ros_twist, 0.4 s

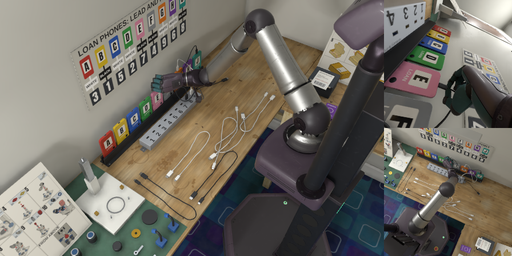R 699 132 176, 95 19 -25, -15 97 18, 0, tips 17 37 105, 19 50 107, 7 44 68, -10 40 61, -21 40 55. Base. Camera -175 811 1168, 45 -47 -76, -72 -69 0

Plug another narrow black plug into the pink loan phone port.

twist: {linear: {x: 0.000, y: 0.002, z: 0.018}, angular: {x: 0.00, y: 0.00, z: 0.00}}
gripper: {position: 0.000}
thumb: {thumb_x: 0.000, thumb_y: 0.000, thumb_z: 0.000}
index: {index_x: 0.000, index_y: 0.000, index_z: 0.000}
middle: {middle_x: 0.000, middle_y: 0.000, middle_z: -0.010}
ring: {ring_x: 0.000, ring_y: 0.003, ring_z: -0.004}
little: {little_x: -0.001, little_y: 0.004, little_z: -0.006}
cmd_vel: {linear: {x: 0.000, y: 0.000}, angular: {z: 0.000}}
